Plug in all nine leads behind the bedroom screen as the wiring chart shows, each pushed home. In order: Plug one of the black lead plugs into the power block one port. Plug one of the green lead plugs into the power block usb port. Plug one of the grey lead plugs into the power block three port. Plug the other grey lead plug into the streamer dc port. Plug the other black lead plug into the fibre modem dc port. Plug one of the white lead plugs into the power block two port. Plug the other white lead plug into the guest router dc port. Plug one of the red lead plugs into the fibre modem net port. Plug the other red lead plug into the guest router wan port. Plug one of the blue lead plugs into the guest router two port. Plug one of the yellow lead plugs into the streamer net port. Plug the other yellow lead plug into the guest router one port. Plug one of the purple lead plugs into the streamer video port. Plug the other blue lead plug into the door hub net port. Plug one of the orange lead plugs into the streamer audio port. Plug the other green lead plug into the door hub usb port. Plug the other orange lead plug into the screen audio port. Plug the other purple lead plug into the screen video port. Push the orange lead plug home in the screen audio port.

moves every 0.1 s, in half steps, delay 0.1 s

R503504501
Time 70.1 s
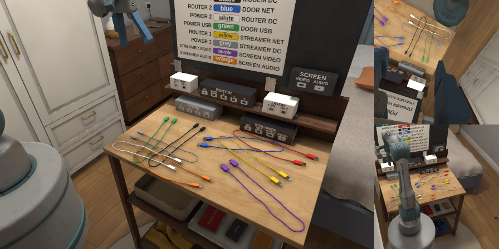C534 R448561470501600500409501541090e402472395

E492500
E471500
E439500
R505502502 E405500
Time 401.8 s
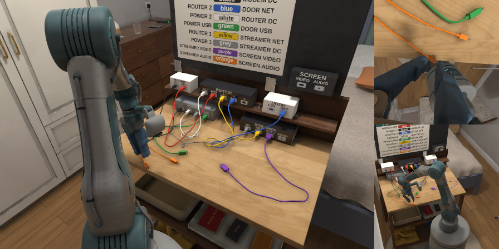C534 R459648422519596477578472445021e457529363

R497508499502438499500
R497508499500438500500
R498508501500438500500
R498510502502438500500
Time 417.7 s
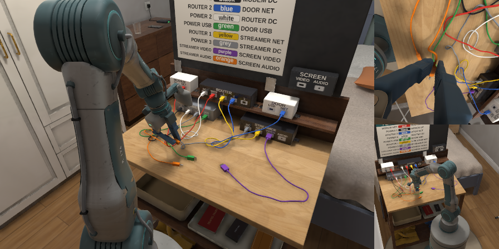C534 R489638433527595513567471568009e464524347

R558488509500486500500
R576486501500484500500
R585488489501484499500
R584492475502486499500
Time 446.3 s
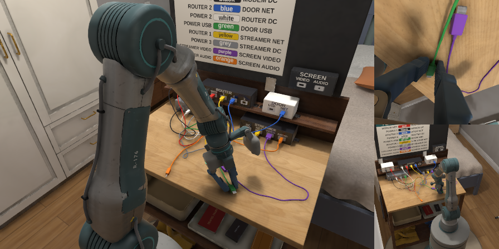C534 R536659393529595490592475531018e481527351

hold
R501506498500500500500
hold
R501502498
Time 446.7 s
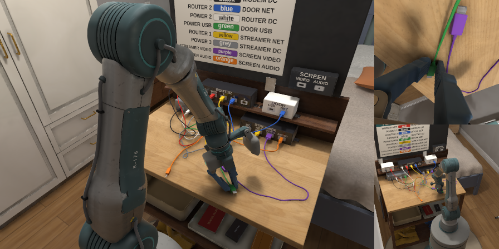C534 R536659393529595490592475531015e481527350

R501492498
R501480498
R499470498
R499476498
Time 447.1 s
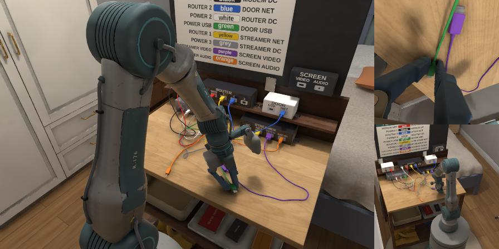C534 R537657393529595490592475531015e480526349

R498488499
hold
hold
hold
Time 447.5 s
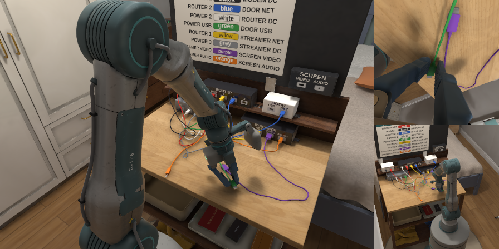C534 R537654393529595490592475531015e479525347

R504490507500488500500
R510476515502474501500
R517458526504458499500
R520450533504448500500
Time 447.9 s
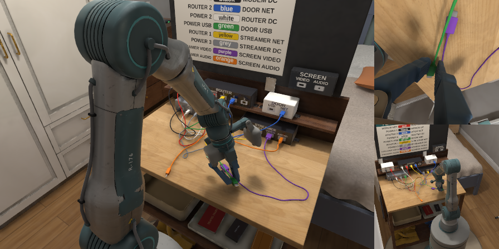C534 R538651395529595493589475538015e478525345

R521446539504442500500
R522446541504440500500
R523452542504440501500
R526456546504440501500
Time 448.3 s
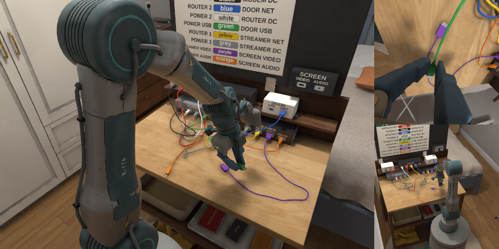C534 R542640402529595507567474569015e474523340

R529464549504438502500
R531470552504438502500
R532478555504440503500
R532484558503440503500
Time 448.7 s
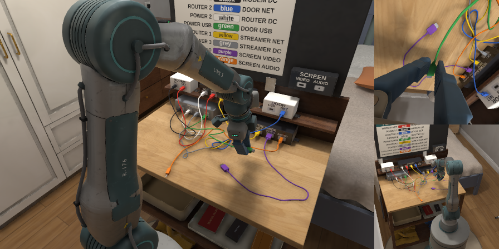C534 R548632412522595520532473591015e477524340

R534488561503438503500
R535488561502438502500
R534490560502440502500
R533490560504440502500
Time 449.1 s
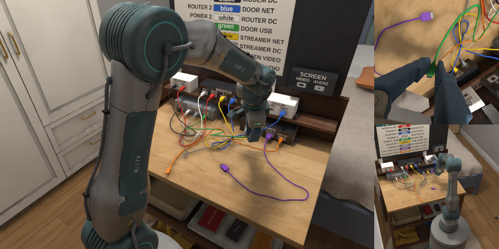C534 R555629425509596528492473596015e487528348

R533490558504440503500
R534488559501440502500
R533488558500440504500
R533490558500440504500
